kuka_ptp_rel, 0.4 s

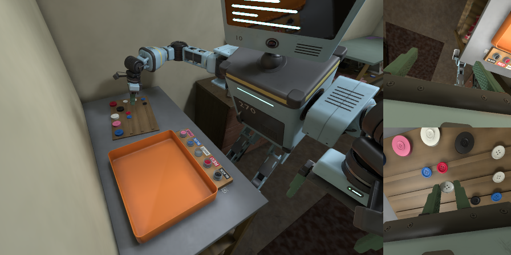R joints 117 87 -87 102 -97 79 -147, 469 -549 85, 21 -7 -98, -30 -95 1, 27. L joints 0 125 48 100 -59 96 -146, 460 362 299, 0 1 -100, 0 -100 -1, 110. Torso joints 359. Base. Camera 748 319 628, -48 -59 -65, -78 62 3

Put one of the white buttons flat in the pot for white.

R: PTP_REL {A1 -0.43, A2 -3.89, A3 3.57, A4 13.45, A5 0.81, A6 7.03, A7 16.86}
R: GRIP(21.6)
